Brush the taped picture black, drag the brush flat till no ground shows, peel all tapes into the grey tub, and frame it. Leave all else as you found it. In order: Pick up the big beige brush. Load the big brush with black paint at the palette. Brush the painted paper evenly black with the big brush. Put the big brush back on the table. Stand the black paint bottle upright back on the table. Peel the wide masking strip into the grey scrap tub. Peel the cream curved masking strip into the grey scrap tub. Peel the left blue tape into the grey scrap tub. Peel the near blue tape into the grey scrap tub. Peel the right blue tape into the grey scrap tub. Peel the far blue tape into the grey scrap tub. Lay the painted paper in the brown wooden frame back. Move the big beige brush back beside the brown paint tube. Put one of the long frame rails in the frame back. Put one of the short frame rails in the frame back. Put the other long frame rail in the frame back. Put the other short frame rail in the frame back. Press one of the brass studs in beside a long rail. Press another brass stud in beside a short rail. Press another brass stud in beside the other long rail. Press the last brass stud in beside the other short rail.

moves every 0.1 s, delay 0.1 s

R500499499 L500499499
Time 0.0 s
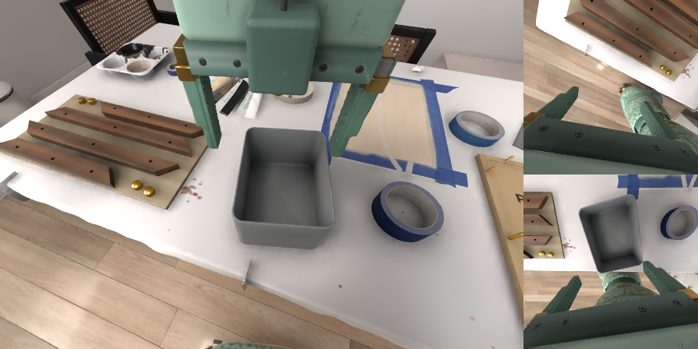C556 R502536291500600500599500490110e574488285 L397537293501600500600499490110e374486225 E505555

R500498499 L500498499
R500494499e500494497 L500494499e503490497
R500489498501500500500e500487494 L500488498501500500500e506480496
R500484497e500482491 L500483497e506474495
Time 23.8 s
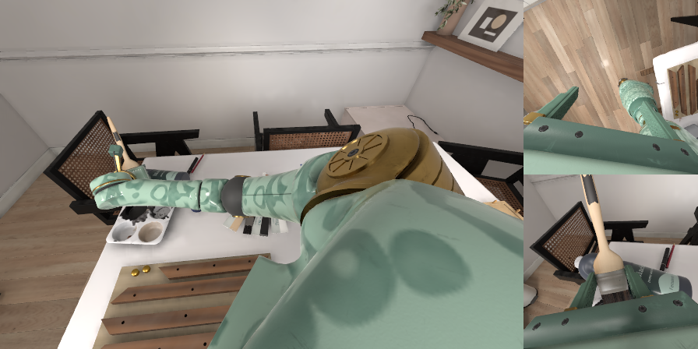C545 R396615374462549578589496546050e489587327 L379542176500600501548499588110e438479134 E438545

R501500501
hold
hold
hold
hold
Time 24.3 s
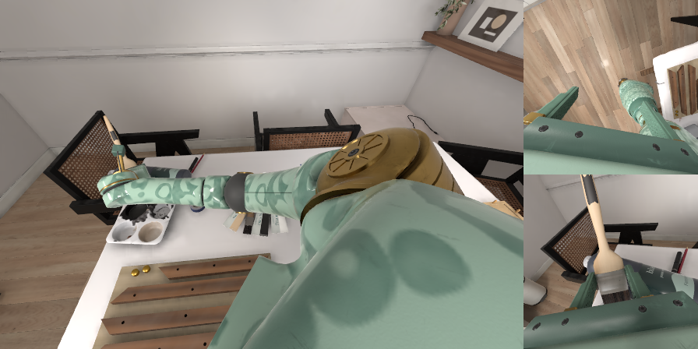C546 R394616375457547577587499550050e490587329 L379542176500600501548499588110e438479134 E438545

R501500501
hold
R501499500
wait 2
R494499485e493499494
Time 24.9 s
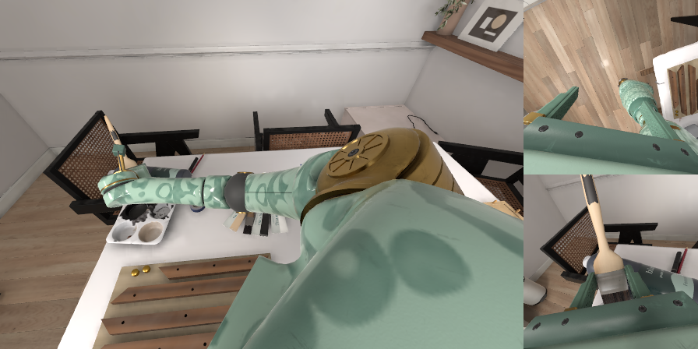C546 R394616375457547577587499550050e490587329 L379542176500600501548499588110e438479134 E438545

R487500472e487500486
R488506473e487502484
R493515483e491503488
R497518492
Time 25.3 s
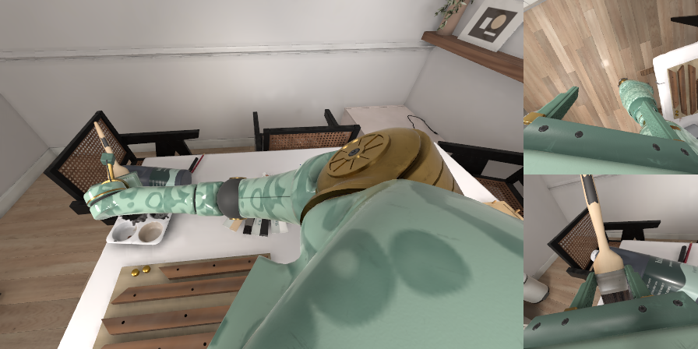C545 R390617367457547577587499549050e486587324 L379542176500600501548499588110e438479135 E438545

R499517498
R501517499
R501516499
R500510500
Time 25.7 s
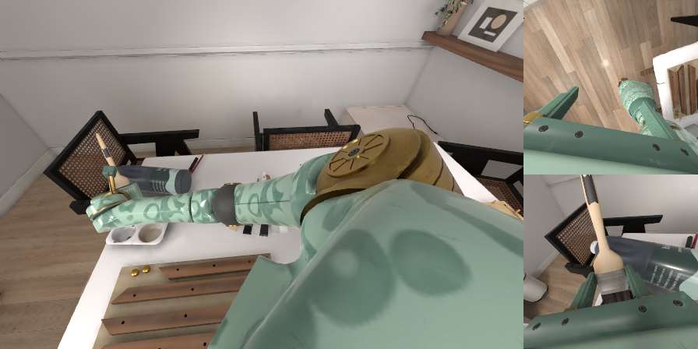C546 R389625365457547577587499550050e484588321 L379542176500600501548499588110e438479134 E438545

R500503500
hold
hold
R501500500
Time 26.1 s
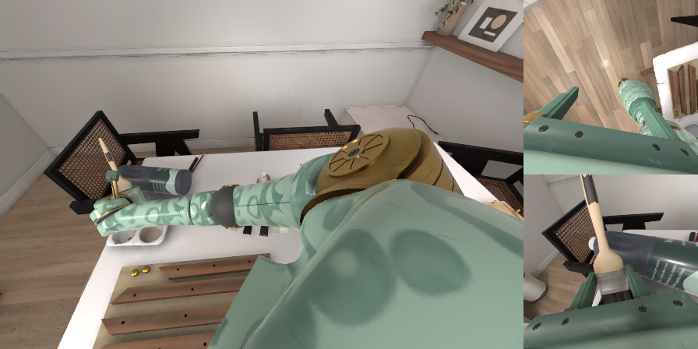C545 R389628365457547577587499550050e484588320 L379542176500600501548499588110e438479134 E438545

hold
hold
hold
hold
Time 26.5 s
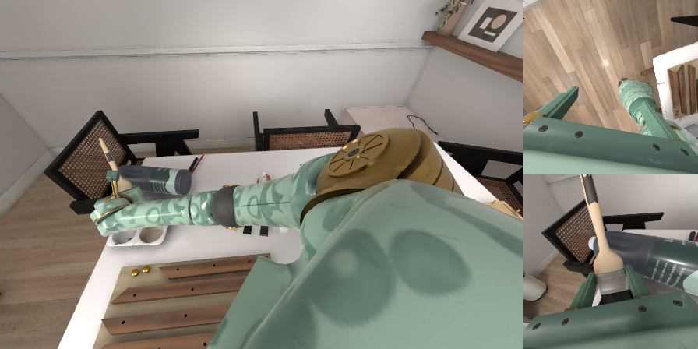C545 R389628365457547577587499550050e484588321 L379542176500600501548499588110e438479134 E438545

hold
hold
hold
R500479500
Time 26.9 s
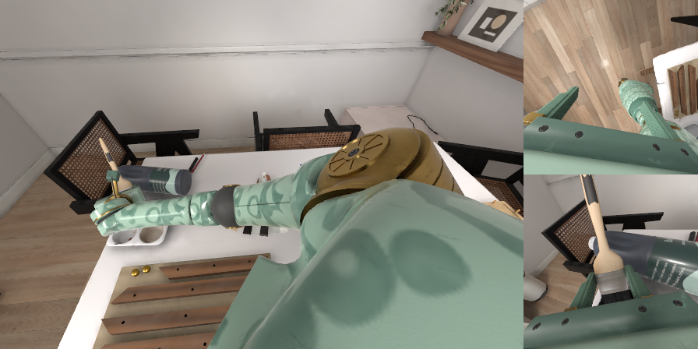C545 R389628365457547577587499550050e484588321 L379542176500600501548499588110e438479134 E438545

R500459500
R501452500e502495510
R500452499e499493509
R500452500e496492507
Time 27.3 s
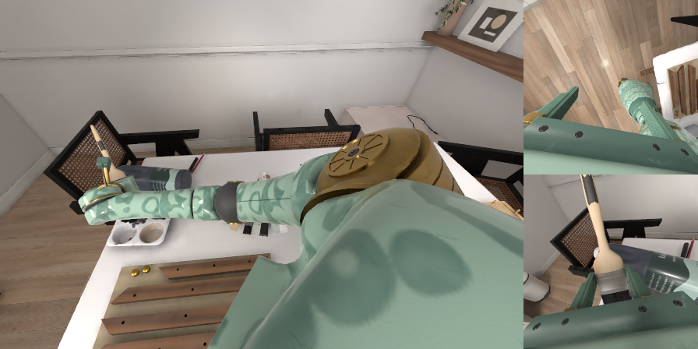C545 R389614365457547577587499550050e485587323 L379542176500600501548499588110e438479134 E438545

R504456501500501500500
R523473506498503500500
R543491511496505499500
R553500514496506499500
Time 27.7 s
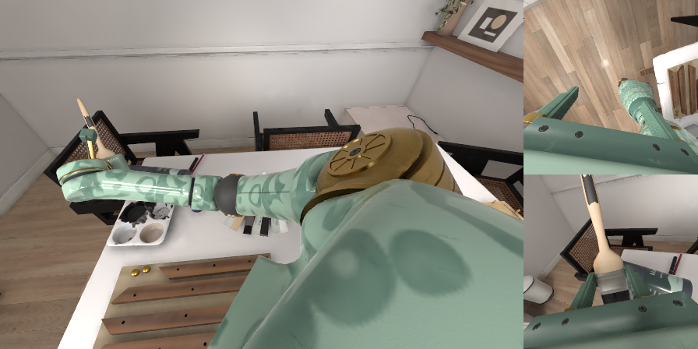C545 R396597366459549577588500547050e491588327 L379542176500600501548499588110e438479135 E438545

R555503514495506499500e537516508
R554504513494506499500e537514507
R554505513494506498500e536513504
R554506512493506498500e536512501
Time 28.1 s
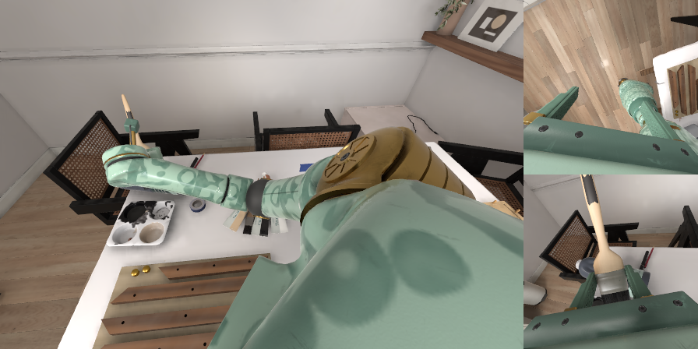C545 R417597371465555576591502541050e503594330 L379542176500600501548499588110e438479134 E438545

R554507511493506498500e537510500
R554508510493505498500
R554508509493505498500
R554509508493505498500
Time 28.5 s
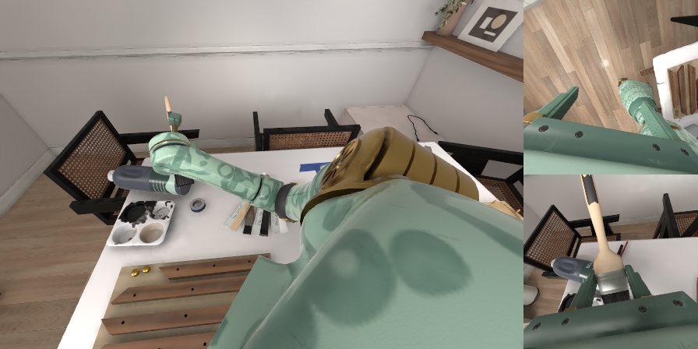C546 R441600376472564572594504534050e520598330 L379542176500600501548499588110e438479134 E438545

R555510507492504498500e541503496
R555511506492504498500e543500496
R555511504493504498500e542499492
R555511503493504497500e543497489
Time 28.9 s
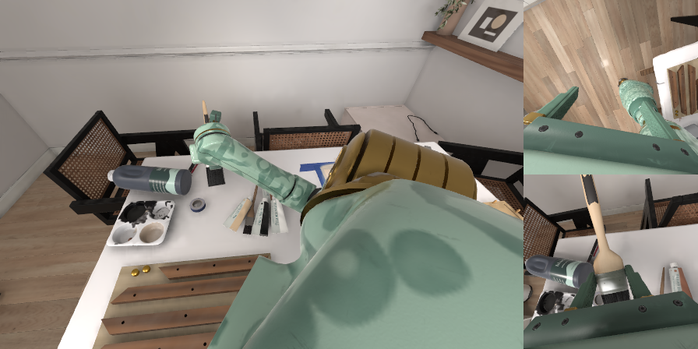C546 R464604379477572565596505528050e538599328 L379542176500600501548499588110e438479134 E438545

R555511501493503497500
R554512499493503498500
R555512497494504498500
R555511495495503498500
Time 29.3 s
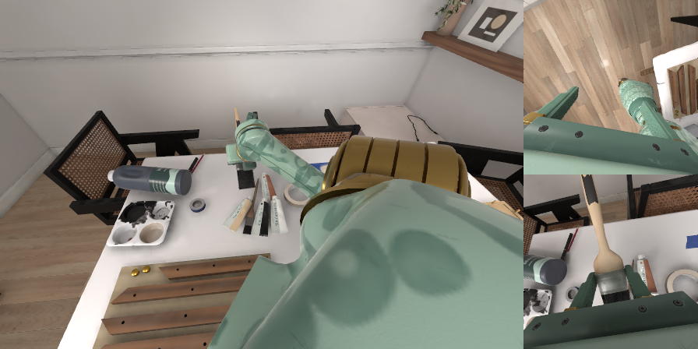C546 R488609379482579558597505524050e557598322 L379542176500600501548499588110e438479134 E438545

R554511494495503498500
R554511492496503497500
R554511489497503497500
R553510487498503498500
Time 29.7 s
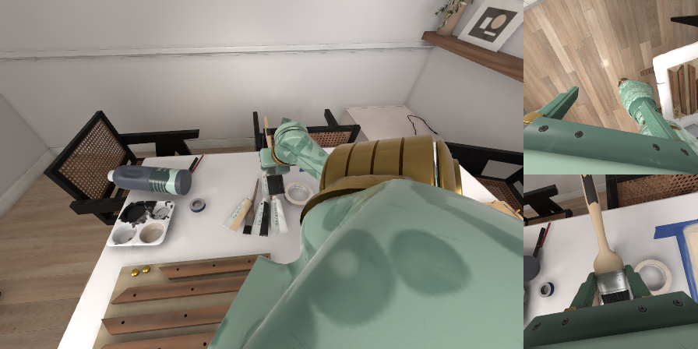C546 R512613376487584553598503520050e574594308 L379542176500600501548499588110e438479134 E438545

R552508486499503498500
R552507484500503498500
R551507483501502499500
R550506481502502499500
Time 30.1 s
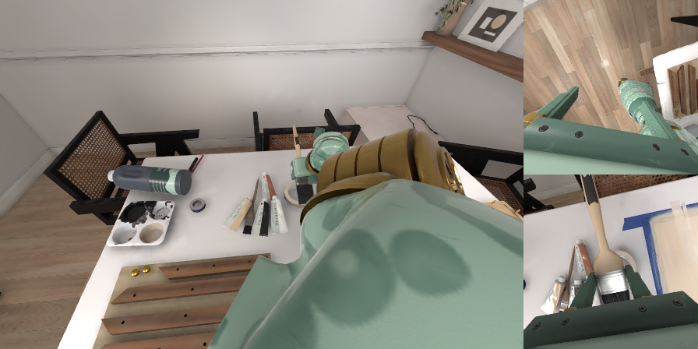C546 R535617370491585552599501516050e585589288 L379542176500600501548499588110e438479134 E438545

R550505479502503499500
R549505478503503499500
R548504477504503499500e490489446
R547503476505503499500e480496447
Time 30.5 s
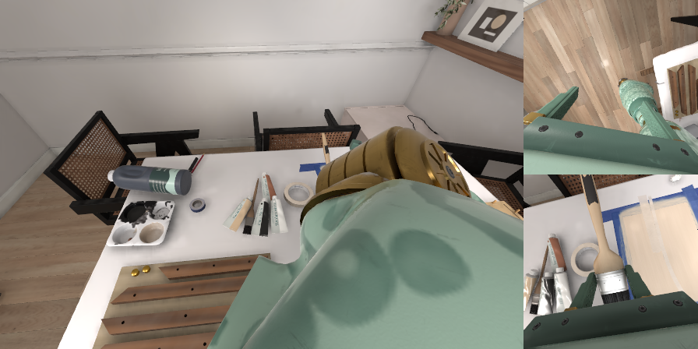C545 R557620361494584554599500512050e589580265 L379542176500600501548499588110e438479134 E438545

R543505476505503500500e482491455
R527520487e485500477
R509536499499501499500
R499542506497500499500
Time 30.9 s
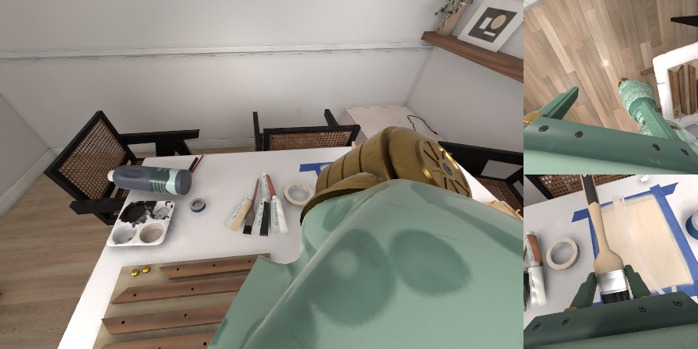C545 R574624352496580560600499509050e582578247 L379542176500600501548499588110e438479135 E438545

R497536508497500500500
R498520509
R499505511
R499500512
